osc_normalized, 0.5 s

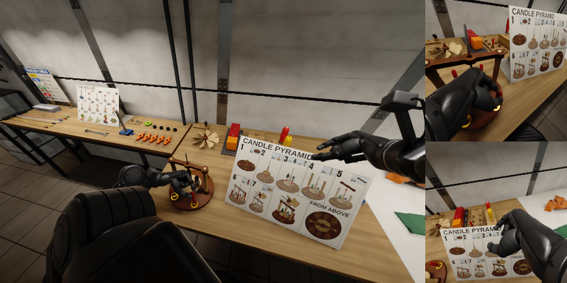R 460 47 335, 1 64 -77, 100 -1 0, 21, tips 15 21 124, 15 72 126, 6 44 75, -10 40 66, -21 39 59. L 213 329 101, 16 -66 -73, -97 -24 0, 3, tips 15 -33 124, 16 -56 126, 7 -45 63, -10 -43 56, -22 -42 51. Base. Head 44 39. Camera 57 61 604, 55 54 -64, 70 -72 -1

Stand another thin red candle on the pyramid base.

[0.000, 0.000, 0.000, 0.000, 0.000, 0.000, 0.54, 0.000, 0.000, 0.000, 0.000, 0.000, 0.000, 0.000, 0.000, 0.000, 0.000, 0.000, 0.000, 0.000, 0.000, 0.000, 0.005, -0.005, -0.050, 0.000, 0.000, 0.000, 1.00, 0.000, 0.000, 0.000, 0.000, 0.000, 0.000, 0.000, 0.000, 0.000, 0.000, 0.000, 0.000, 0.000, 0.000, 0.000, 0.000, 0.000, 0.000, 0.000, 0.000]
